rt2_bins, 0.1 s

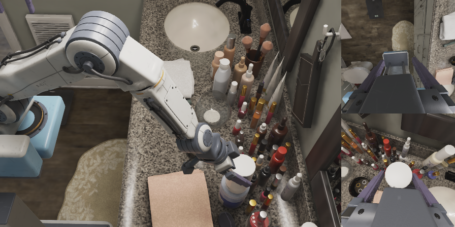R 226 -735 190, 13 -56 -82, -97 -23 0, 80. L 621 -84 399, 0 0 -100, 0 -100 0, 80. Camera -215 -558 1026, 60 2 -80, 3 -100 0

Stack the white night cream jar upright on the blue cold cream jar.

0 127 131 133 128 128 128 1 128 128 128 128 128 128 0
